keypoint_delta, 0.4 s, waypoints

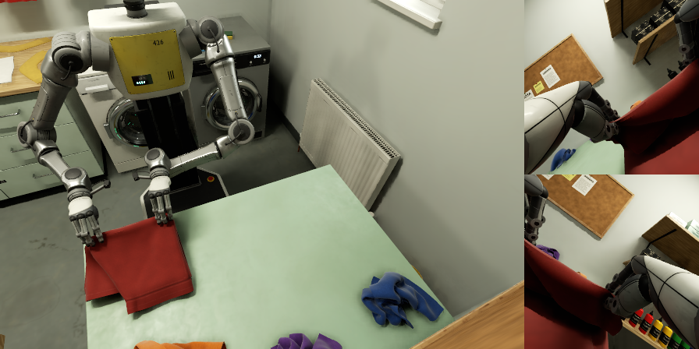R -480 832 439, 35 66 -66, 32 -75 -58, 2, tips 17 38 135, 27 57 137, 1 57 137, -11 52 132. L -297 834 518, 23 66 -71, -21 75 63, 2, tips 17 -39 135, 26 -55 136, 8 -58 138, -11 -52 132. Base. Camera 1748, 3 75 66, 100 -5 0

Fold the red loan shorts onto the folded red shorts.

R488522525509484488505490495t507545476i491472486m504484492r500499499 L490525527504485488502491495t506455476i492527487m498518490r500501499 B500500500
